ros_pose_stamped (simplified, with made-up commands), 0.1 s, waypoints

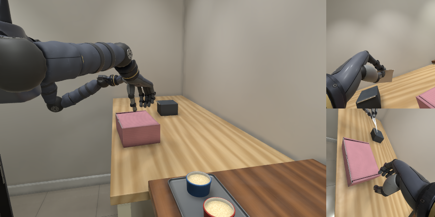R 514 -156 174, 5 5 -100, 64 76 7, 39, tips 15 20 124, 21 74 125, 4 74 125, -12 75 122, -27 77 109. L 576 210 212, 71 -50 -49, -57 1 -82, 0, tips 15 -39 124, 23 -49 125, 6 -54 124, -10 -42 57, -21 -41 51. Base. Camera 404 -914 357, 25 94 -25, 97 -26 0
right_pose: {position: {x: 0.5144, y: -0.1558, z: 0.1745}, orientation: {x: 0.344, y: 0.938, z: 0.033, w: 0.017}}
right_gripper: {position: 0.0394}
right_thumb: {thumb_x: 0.0154, thumb_y: 0.0196, thumb_z: 0.1243}
right_index: {index_x: 0.0211, index_y: 0.0739, index_z: 0.1252}
right_middle: {middle_x: 0.0042, middle_y: 0.0741, middle_z: 0.1250}
right_ring: {ring_x: -0.0123, ring_y: 0.0750, ring_z: 0.1217}
right_little: {little_x: -0.0274, little_y: 0.0773, little_z: 0.1091}
left_pose: {position: {x: 0.5763, y: 0.2101, z: 0.2119}, orientation: {x: -0.518, y: 0.693, z: -0.479, w: 0.153}}
left_gripper: {position: 0.0000}
left_thumb: {thumb_x: 0.0148, thumb_y: -0.0390, thumb_z: 0.1237}
left_index: {index_x: 0.0232, index_y: -0.0490, index_z: 0.1252}
left_middle: {middle_x: 0.0063, middle_y: -0.0537, middle_z: 0.1237}
left_ring: {ring_x: -0.0099, ring_y: -0.0424, ring_z: 0.0565}
left_little: {little_x: -0.0215, little_y: -0.0412, little_z: 0.0514}
base: {forward: 0.0000, left: 0.0000, turn_left: 0.000}

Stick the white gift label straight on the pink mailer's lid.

right_pose: {position: {x: 0.5276, y: -0.1628, z: 0.1714}, orientation: {x: 0.242, y: 0.970, z: 0.017, w: 0.002}}
right_gripper: {position: 0.0400}
right_thumb: {thumb_x: 0.0154, thumb_y: 0.0195, thumb_z: 0.1240}
right_index: {index_x: 0.0211, index_y: 0.0742, index_z: 0.1254}
right_middle: {middle_x: 0.0041, middle_y: 0.0744, middle_z: 0.1252}
right_ring: {ring_x: -0.0123, ring_y: 0.0748, ring_z: 0.1217}
right_little: {little_x: -0.0273, little_y: 0.0771, little_z: 0.1091}
left_pose: {position: {x: 0.5559, y: 0.1360, z: 0.2111}, orientation: {x: -0.511, y: 0.701, z: -0.478, w: 0.142}}
left_gripper: {position: 0.0001}
left_thumb: {thumb_x: 0.0167, thumb_y: -0.0440, thumb_z: 0.1226}
left_index: {index_x: 0.0232, index_y: -0.0495, index_z: 0.1250}
left_middle: {middle_x: 0.0058, middle_y: -0.0528, middle_z: 0.1227}
left_ring: {ring_x: -0.0103, ring_y: -0.0425, ring_z: 0.0565}
left_little: {little_x: -0.0212, little_y: -0.0411, little_z: 0.0516}
